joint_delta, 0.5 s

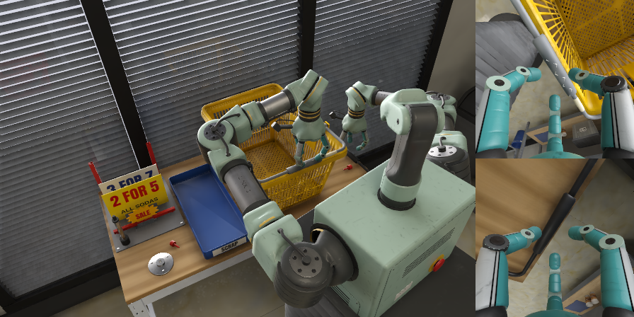R joints 68 59 -78 74 -128 96 -95, 513 -481 51, 0 0 -100, -17 -99 0, 44, tips 0 -30 147, 26 15 146, -26 15 146. L joints 99 -3 -80 96 -122 122 49, 381 -112 292, 0 0 -100, 99 -16 0, 45, tips 0 30 147, 26 -15 146, -27 -15 147. Torso joints 314. Base. Camera -226 481 1054, 64 -37 -67, -57 -82 -8

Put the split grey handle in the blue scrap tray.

R459483507471510446506499t500499500i500500500m499500500 L468502478514483478513501t500500500i501500500m500500500 B500500500
